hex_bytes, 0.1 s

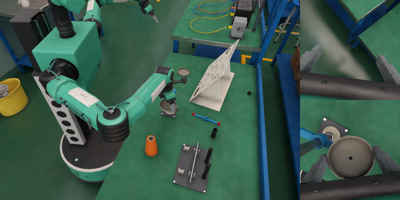R 85 779 743, 17 98 5, 31 0 -95, 90. L 11 630 1481, 47 86 21, 39 2 -92, 110. Base. Camera 921, -2 71 70, 100 2 0

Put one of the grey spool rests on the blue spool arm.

7FD7FD818800800800448800800800800800800000800800800
